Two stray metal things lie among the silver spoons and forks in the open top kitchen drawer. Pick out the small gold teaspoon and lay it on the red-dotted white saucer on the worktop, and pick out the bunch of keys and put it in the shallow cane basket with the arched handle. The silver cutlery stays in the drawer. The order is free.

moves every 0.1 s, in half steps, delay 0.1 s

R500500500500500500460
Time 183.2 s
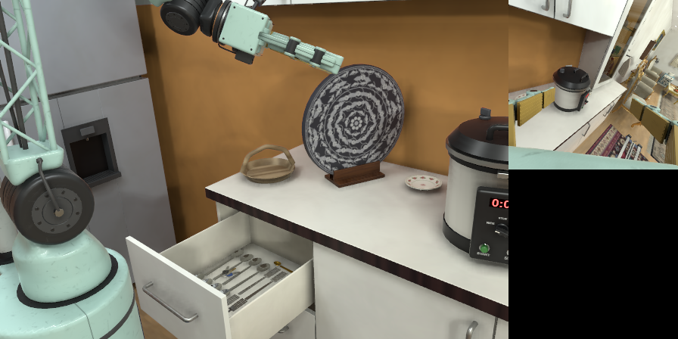C522 R540542487590541483490482402176e399423450

R498518512501500504460
R495546530502500512460
R494574550503500519460
R493588562503500519460
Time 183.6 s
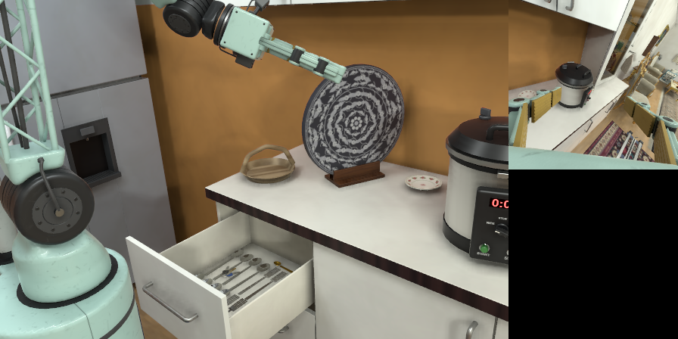C522 R539548491588546484491483402146e401423452

R490594567502500516460
R487596569502498514460
R483594568502498512470
R480592566503498509500
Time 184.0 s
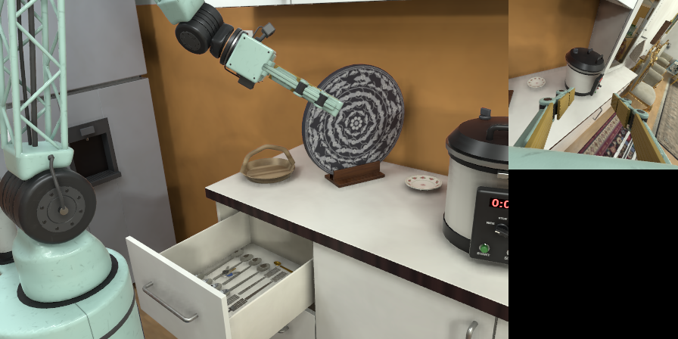C522 R537567505582554484492483402089e416426467

R473592571503498507500
R469590572503498507500
R461582569503496507500
R455580570503494509500
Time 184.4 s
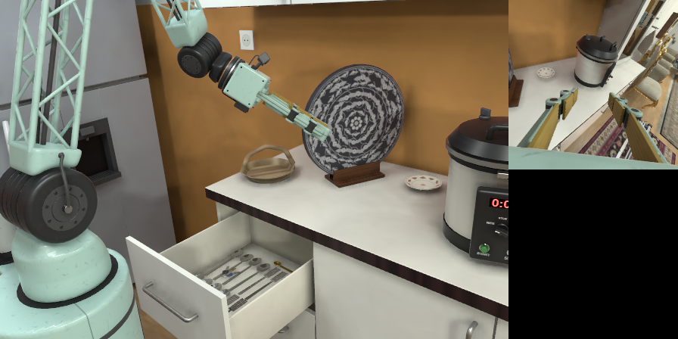C522 R532586520581557484493484402080e428432487

R445576570504490511500
R437570569504490513500
R431564566504490513500
R425560567504488513500
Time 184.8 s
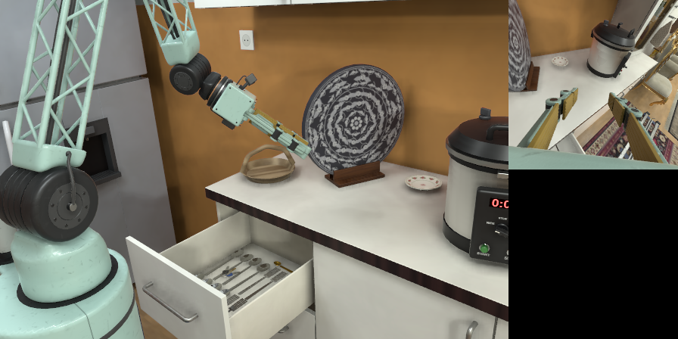C522 R520601534578561489498485401080e431439505

R417554564506488513500
R412548559506490513500
R408546557504490515500
R406544557504490515500
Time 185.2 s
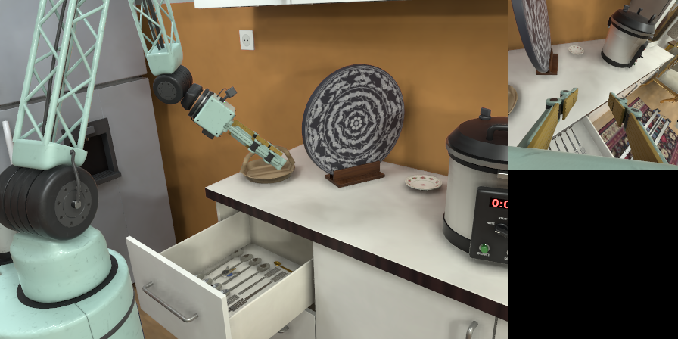C522 R503612547575566496506488401080e427443517

R403540554504490515500
R403540552504490515500
R403544550504490515500
R404544546504490513500
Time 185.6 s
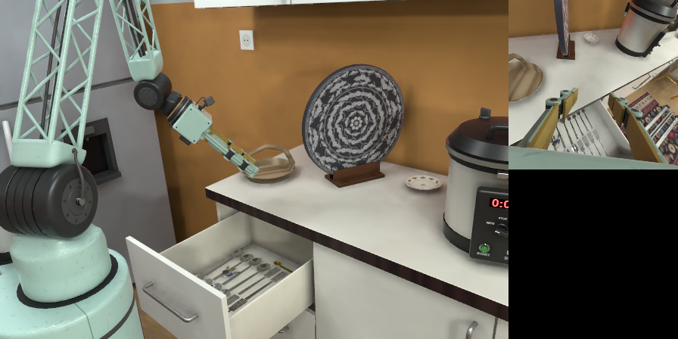C522 R483621559570571502513490401080e417446526

R404550546504490513500
R406556544504490513500
R412566543504490511500
R421574541503490509500
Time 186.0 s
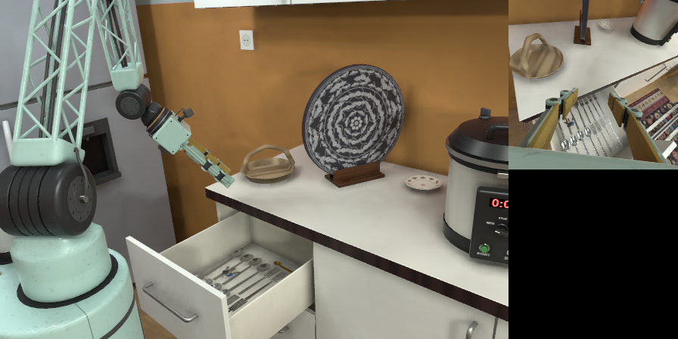C522 R464632568566575508519494402080e407452537

R433586538503490505500
R448594533506490503500
R464594527508490499500
R479588521507492495500
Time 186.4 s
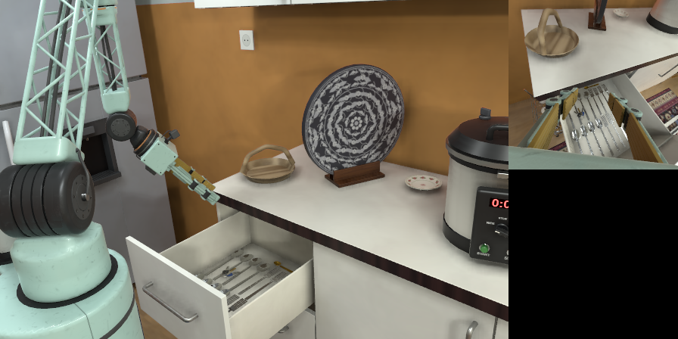C522 R451650576565575514525496403080e397466556

R487582518507492493500
R496574514507492491500
R501564508508492489500
R501538504507494493500
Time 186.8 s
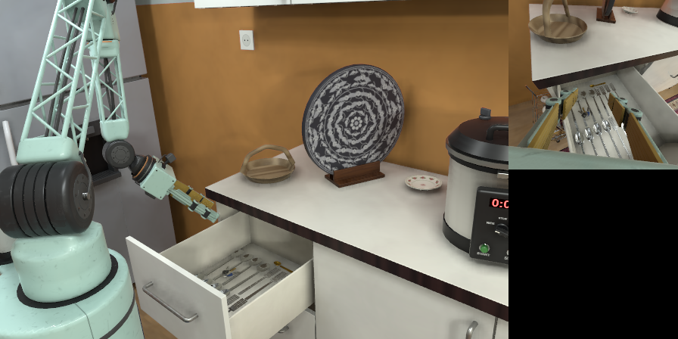C522 R449666579569569520529499404080e391488576

R500514502505498497500
hold
hold
R516526504500496498460
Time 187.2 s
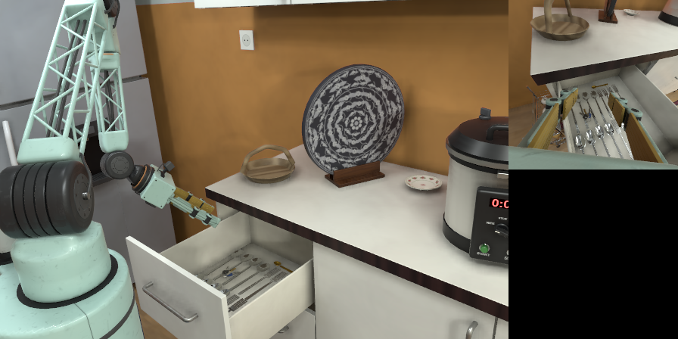C522 R449670580571567523530500405080e388497582

R533550511501490496460
R554572518503486496460
R566572520503484494461
R572572519505482495500
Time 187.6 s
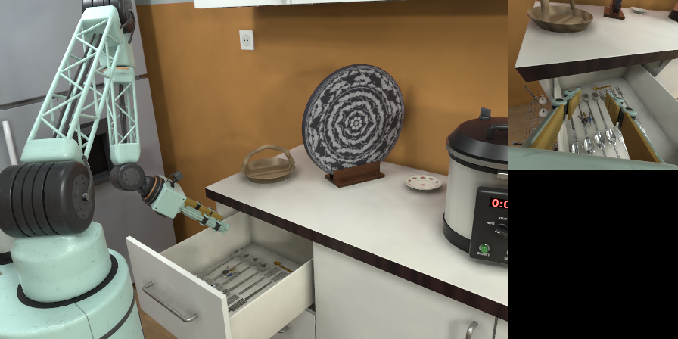C522 R457680582571565528536500407057e396509589

R574574521505482495500
R574572517505482495500
R576574518505480495500
R577576514505480495500
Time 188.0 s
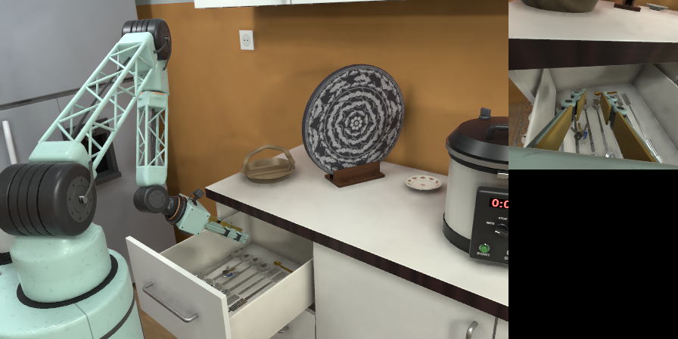C522 R472695586570561537547500412038e418531597

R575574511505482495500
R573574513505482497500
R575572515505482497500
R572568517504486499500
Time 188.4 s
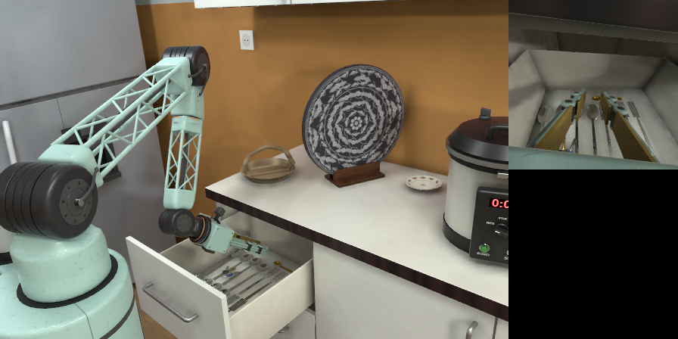C522 R488711589567558546557499418038e444552597

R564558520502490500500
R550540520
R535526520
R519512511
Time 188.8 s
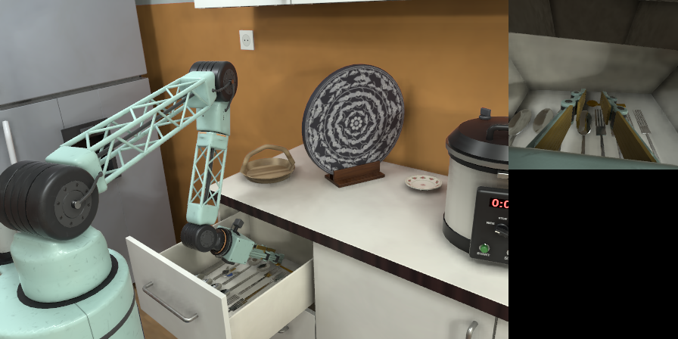C522 R500722593565557550561500421038e463564592

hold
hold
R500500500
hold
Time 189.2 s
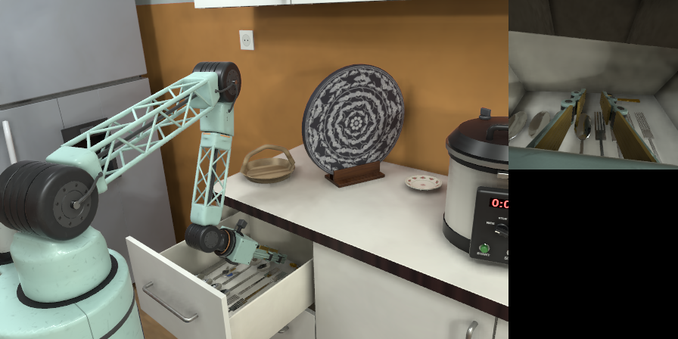C522 R501723594565557550561500421038e466564590

R502502498500498500500
R505506495500496500500
R507508491500496500500
R505506491500496500500
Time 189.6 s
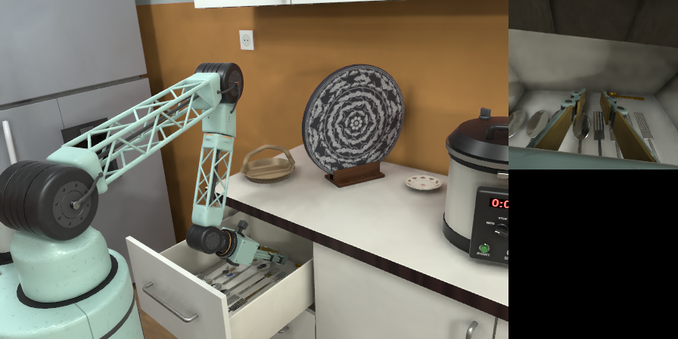C522 R502723593564558551562500422038e468565589

R503506494500496500500
R502510498
R502512500
R500512500
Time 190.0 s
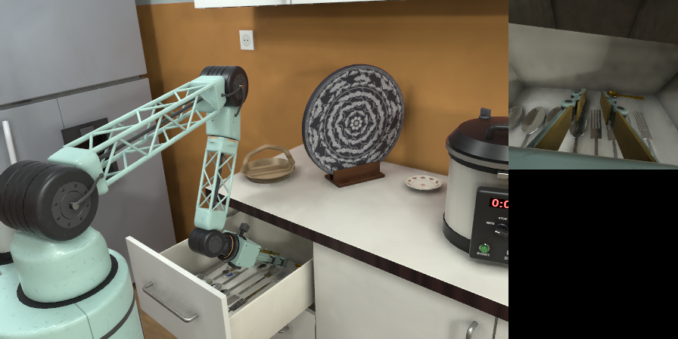C522 R503725592563558552564500423038e471567588

R500512500
R500512500
R500500500
hold
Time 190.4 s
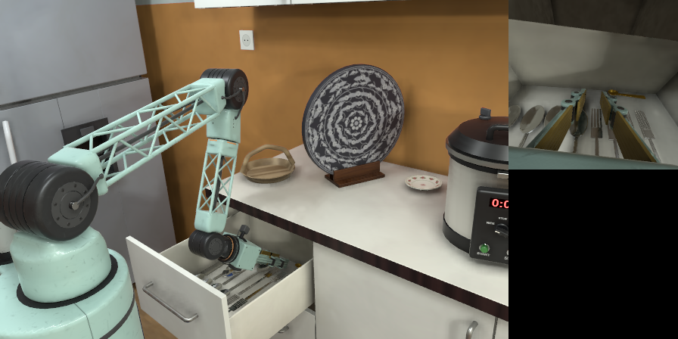C522 R503726592563557552564500423038e471570588

hold
hold
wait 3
R500500500500500500484
hold
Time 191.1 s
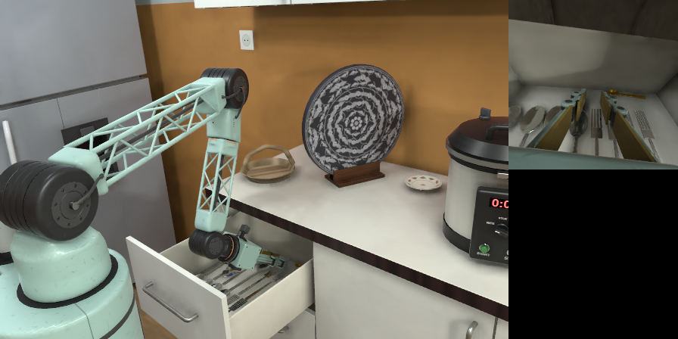C522 R503726592563558552564500423038e472569588

hold
hold
hold
hold
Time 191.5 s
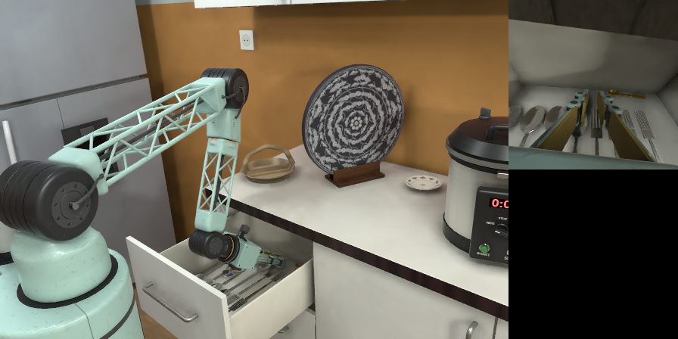C522 R503726592563558552564500423022e472569588

R503492494505500495516
R510484487510502489500
R527484480515504484500
R542488476517504478500
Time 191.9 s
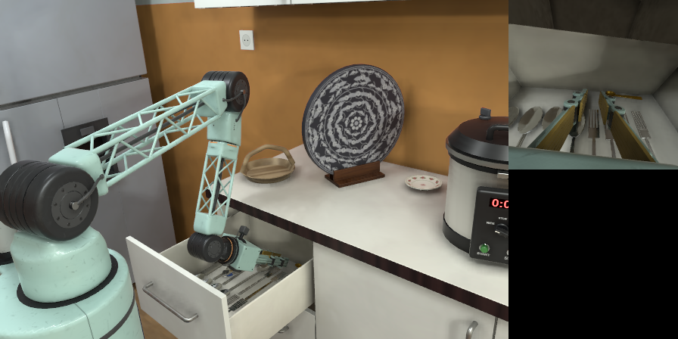C522 R504724590566553554563500423038e472571588

R548496475520504475500
R546500477520502477500
R535506483515502480500
R524508489510500485500
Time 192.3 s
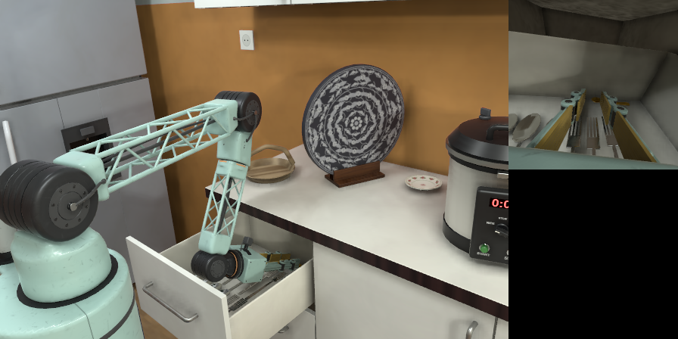C522 R513724585573537557561500421038e480586584

hold
R504500499
hold
hold
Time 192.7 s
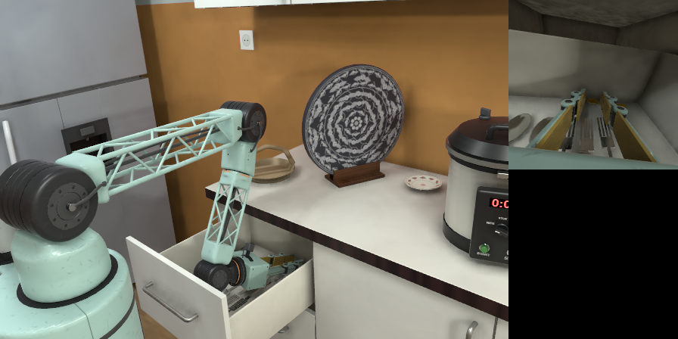C522 R515724584575531558562500421038e483594582

R504506503
R507512505
R505516505
R502512502
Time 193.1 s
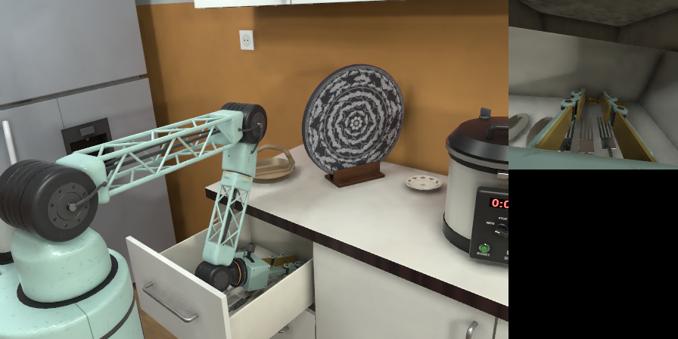C522 R516726585575531558562500421038e483595582

hold
R502502500
R500500500500500500484
hold
hold
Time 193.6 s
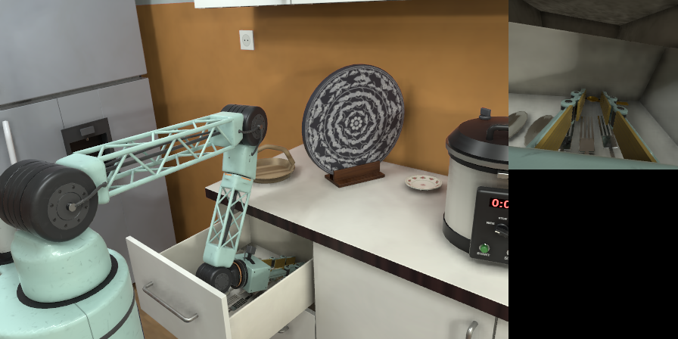C522 R516727585575531558562500421038e483597582

hold
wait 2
R500500500500500500493
R500500500500500500504
hold
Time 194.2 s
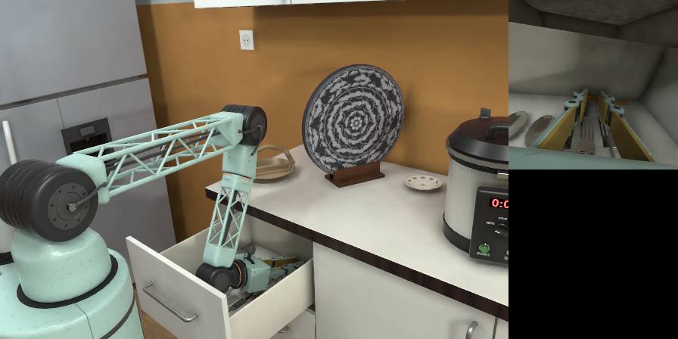C522 R516727585575531558562500421028e483597582

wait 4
R486486488497510506500
R470472471494520511500
R456454457490530515500
R455446449487536516500
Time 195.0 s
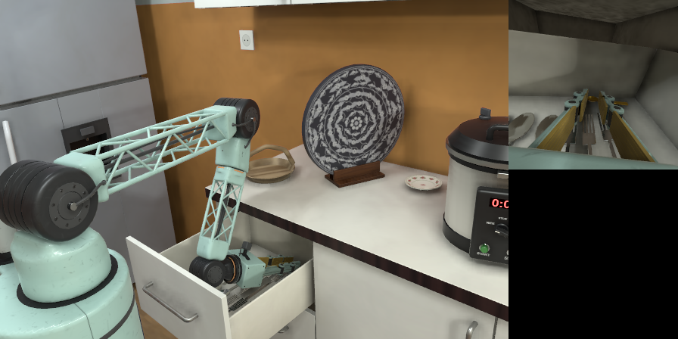C522 R512724581577536553556501417028e478592585

R453434440487540516500
R453428436489542517500
R455422435490542513500
R456418433492542511500
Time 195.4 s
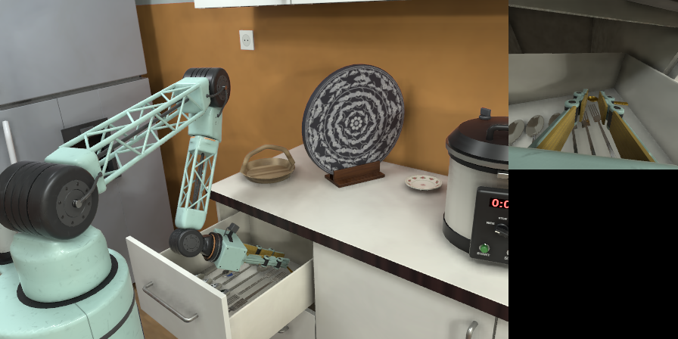C522 R503710570582548531535502406028e458569595

R456416431493542509500
R458414431495540507500
R461410435495538503500
R465408438498536502500
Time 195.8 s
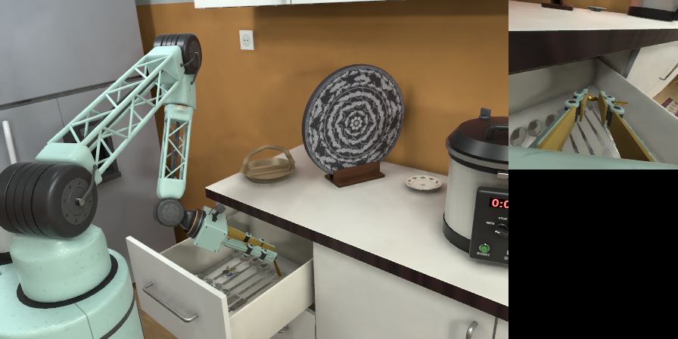C522 R494693556583554509510501401028e439543596

R474402443498534502500
R486398449498530502500
R502394460496526501500
R515394470498522502500
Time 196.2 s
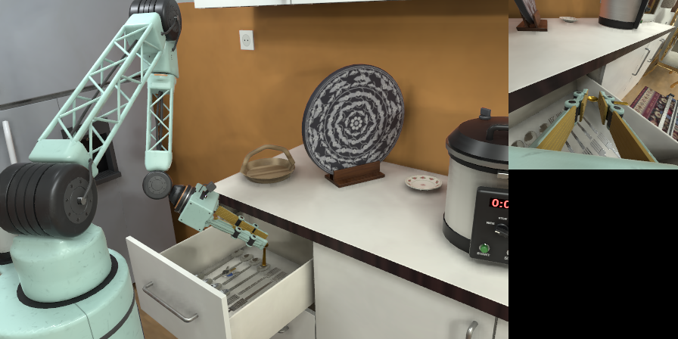C522 R489673545582556492490501401028e428517589

R533396481498518502500
R550400491500512502500
R570412507500504502500
R584426519500496500500
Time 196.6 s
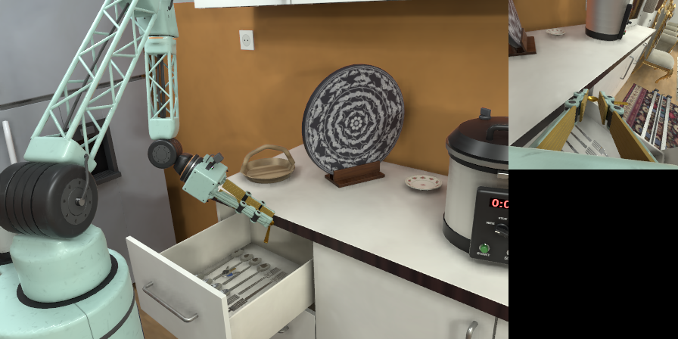C522 R497652542579558483479500402028e432488570

R595444529500490498500
R600458535502486498500
R603472540502484498500
R605480542502482498500
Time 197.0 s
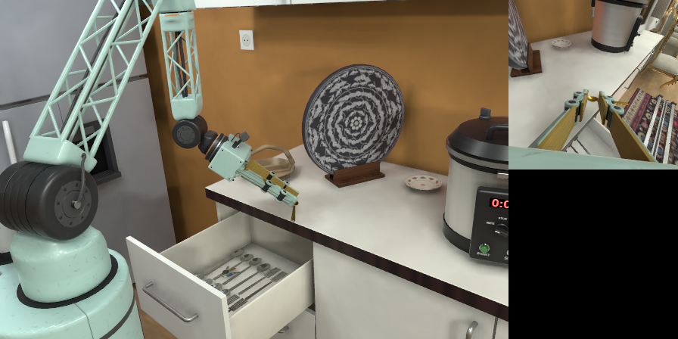C522 R516641548579560487484499401028e444473552

R605486544502480498500
R604490546502480498500
R604492548502480498500
R604494548504480499500
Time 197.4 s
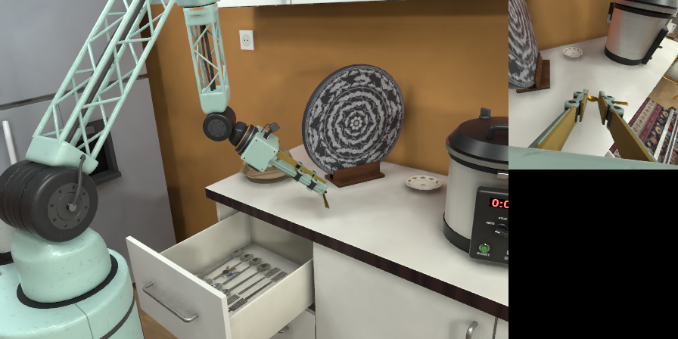C522 R538638556580560496496499400028e457471543

R604494548504480499500
R604494548504480499500
R602496548502482498500
R602498548503482496500
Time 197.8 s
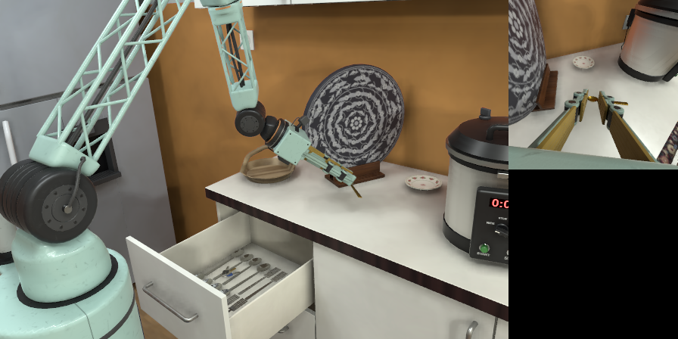C522 R560637566580560505507499400028e469473536

R604498550503482496500
R603498552503482496500
R601498554503484496500
R599502554505484497500
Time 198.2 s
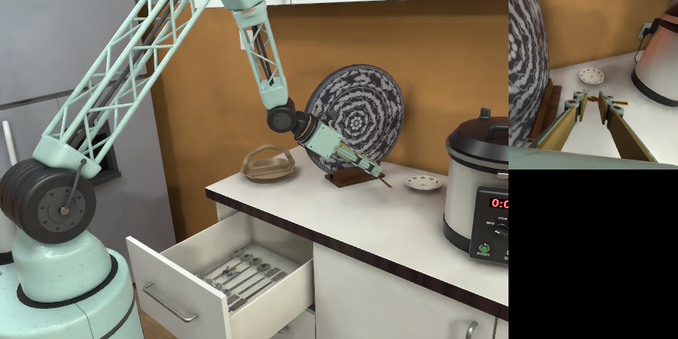C522 R582636576579560513517499401028e480477531

R601506554505484495500
R599508552505484495500
R594516549503484494500
R584524545503486494500
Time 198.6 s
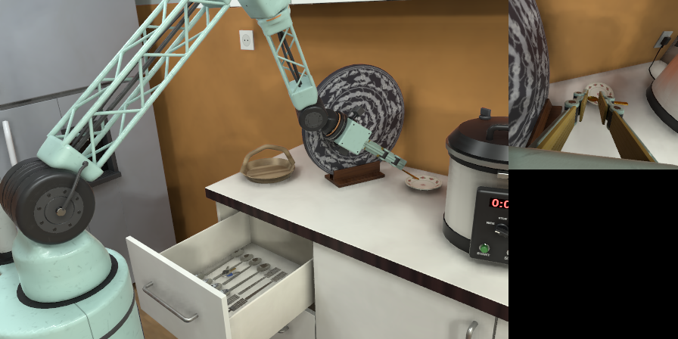C522 R603636586579558521526499403028e490485530

R564532534505488495500
R541534522505490495500
R519522511503492494500
hold
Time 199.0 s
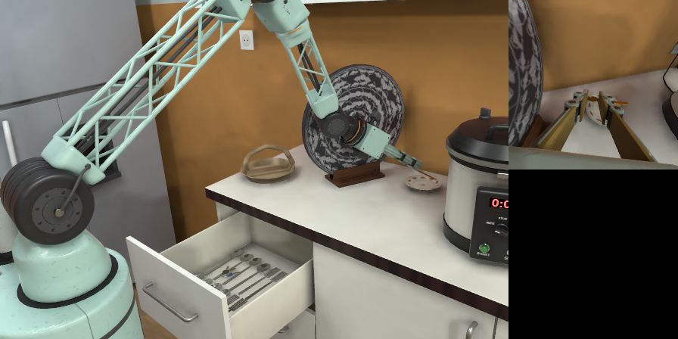C522 R616642592579555527533500406028e499494530

hold
hold
hold
hold
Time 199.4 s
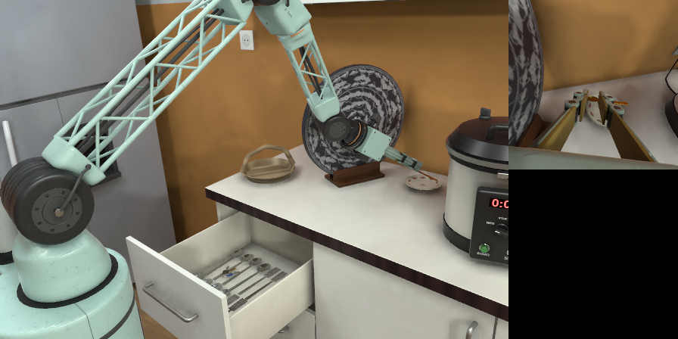C522 R616642592579554528534500406028e500496530

R500518498503500494500
R503534496503500490500
R502536498503500490500
R500526500503500494512
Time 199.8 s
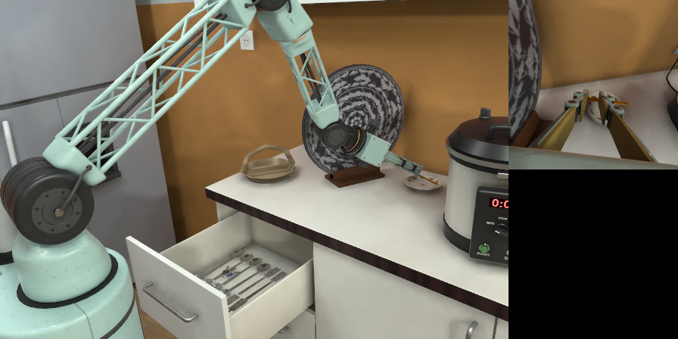C522 R616647592581551529534500406028e502499531

R498512500
hold
hold
hold
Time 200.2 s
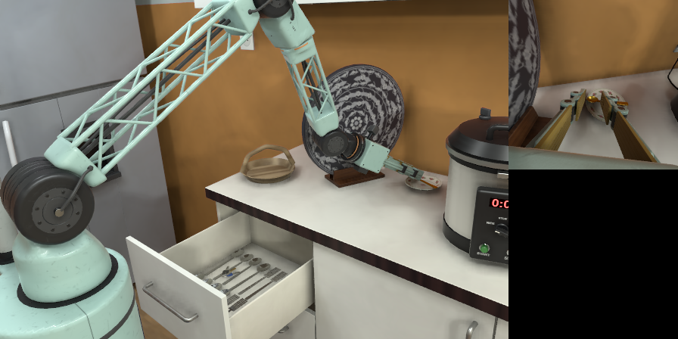C522 R616649592582549530534500406040e504503533

hold
R492486497502506510500
R483472493507512521500
R463460490510514528500
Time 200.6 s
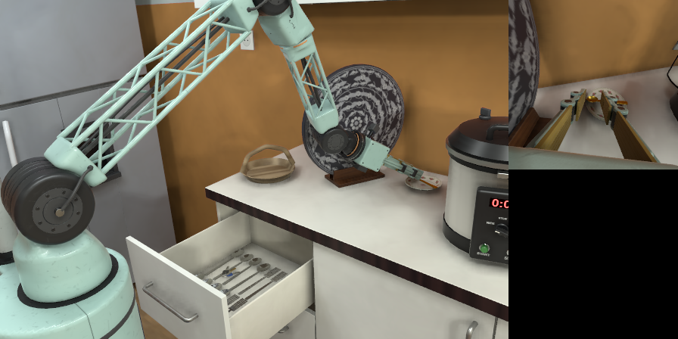C522 R615647591580552528531503405040e503501532

R450464486511516532477
R434472482511516536500
R422476480512516538500
R414482479512516538500
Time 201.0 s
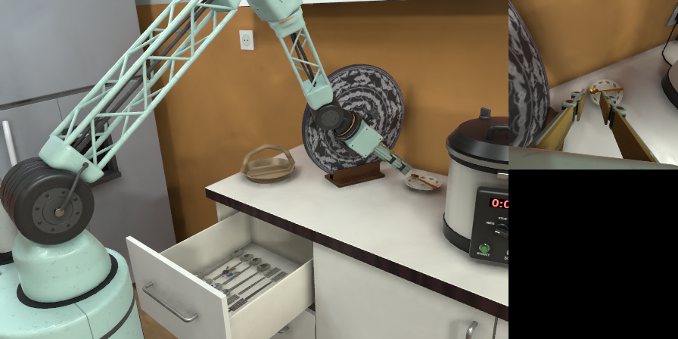C522 R604641588570567525518517403030e495488527

R409486476513516536500
R405488475513514536500
R403490475512514538500
R403492475514512539500
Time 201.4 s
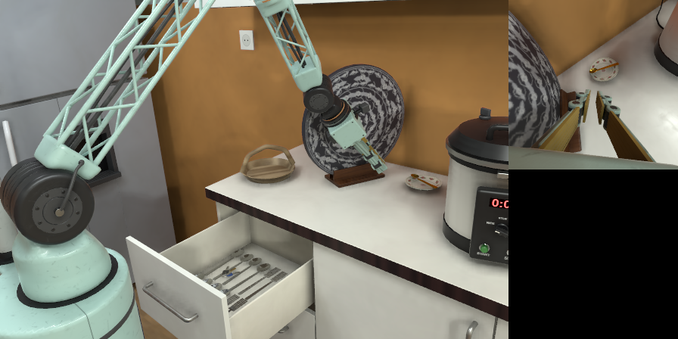C522 R585637584556579526502530405017e487475521

R401496475516512539500
R399500470516512539500
R398504468517510537500
R394508466517510537500
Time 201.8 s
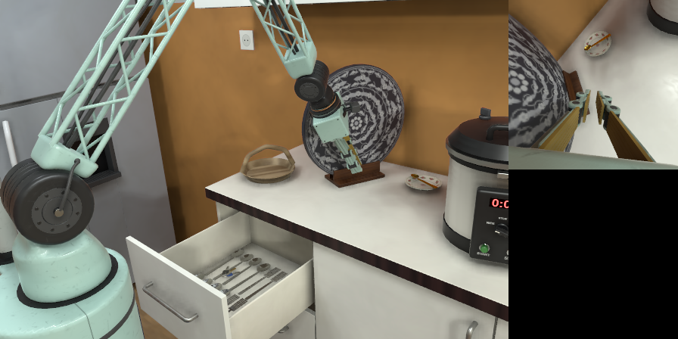C522 R565635580538587531485539409017e480465513

R391508469517510537500
R388512467516510539500
R386512466516510539500
R386514464516510539500
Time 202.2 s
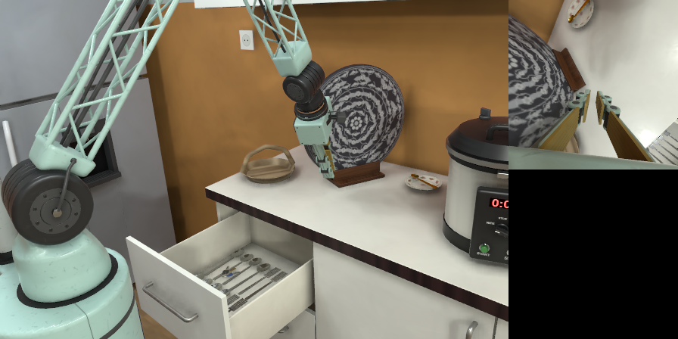C522 R544635574520590539467544416017e477459506

R383512468516510539500
R385514468516510539500
R385518468514512539500
R385522470512512538500
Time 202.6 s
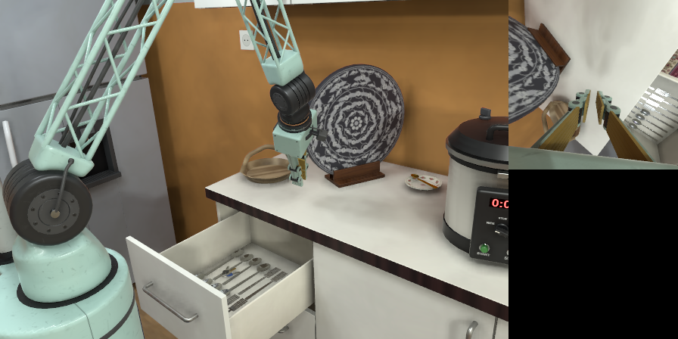C522 R520637568504587549450544426017e476456500

R385524472510512538500
R387528473508512538500
R389534475506512537500
R390542481504514537500
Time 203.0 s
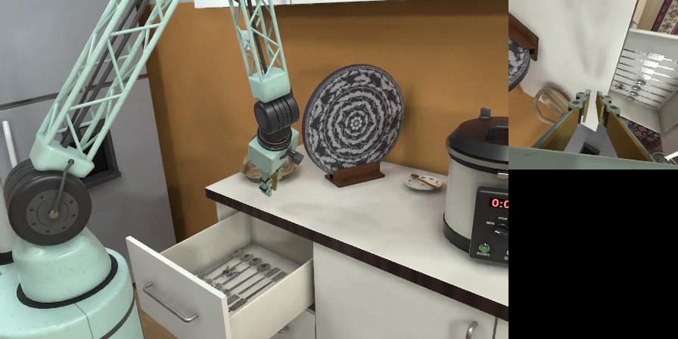C522 R498642563490582556432536435017e480458499

R391548487502514537500
R397560496502516537500
R406570506500518536500
R420584518499522532500
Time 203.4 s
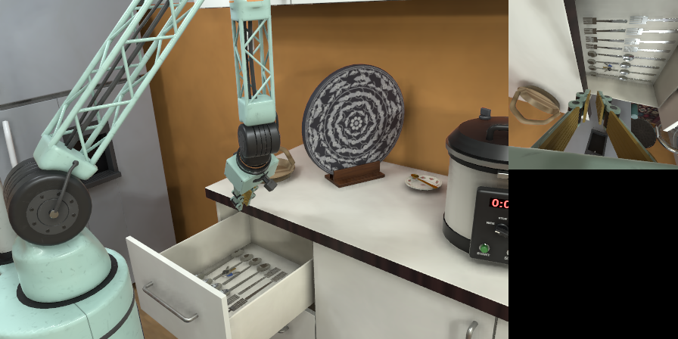C522 R476652561478577560418520446017e488467506

R433592528500522528500
R448600535498524524500
R460602538497526520500
R465602543498528516500
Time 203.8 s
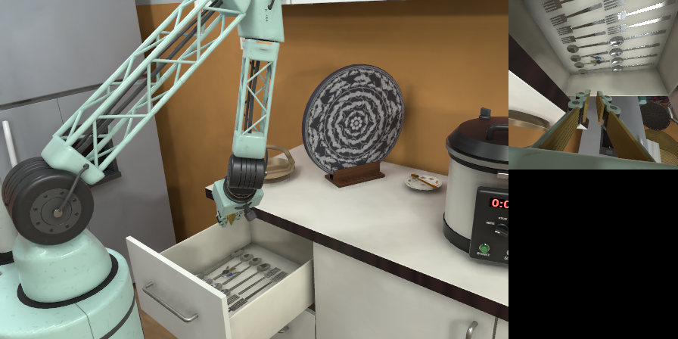C522 R464671568475573564408503461017e500490523

R472604548496530512500
R476604551497534508500
R478600553498536502500
R484600552498538498500
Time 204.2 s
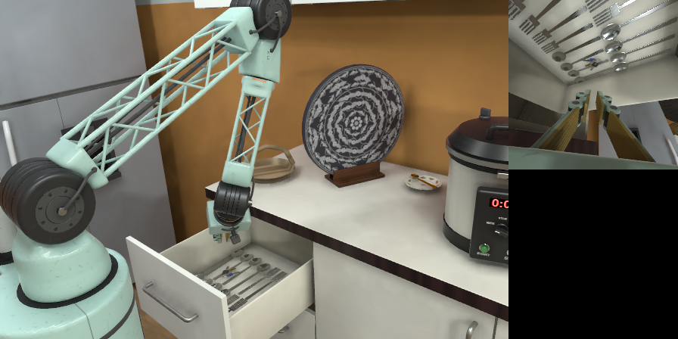C522 R459692578483572567402494482017e502516546

R488598551497540495500
R494590542497540491500
R495582534500538490500
R497568522500532490500
